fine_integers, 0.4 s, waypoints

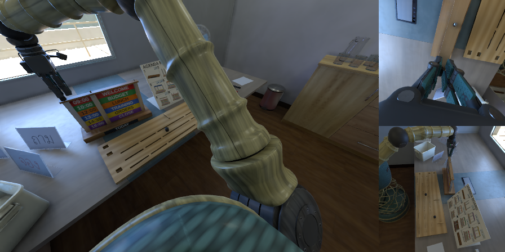R 848 99 271, 0 1 -100, -100 -2 0, 12. Camera 117 -49 545, 58 -43 -69, -59 -81 0
84848,9908,27110,-22386,21935,15,1156

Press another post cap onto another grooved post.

82753,9834,29323,-22443,21993,-92,1163
